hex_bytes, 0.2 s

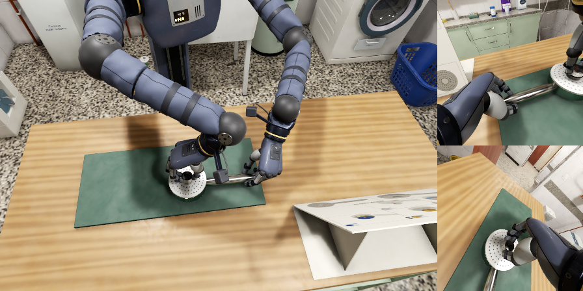R -73 674 339, 0 100 0, -100 0 -1, 21, tips 15 28 125, 24 63 125, 6 66 125, -10 43 55, -22 42 51. L 94 720 363, -49 87 -7, -15 0 99, 11, tips 15 -29 124, 15 -66 125, 6 -45 63, -10 -43 56, -22 -41 51. Camera 747, 2 84 55, 100 -2 0

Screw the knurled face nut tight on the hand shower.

7FF80480480B8037D9EE57F87A881E80781C80E80383281B800800800800800800800800800800800800FFF800800800800800800800800800800800800800800800
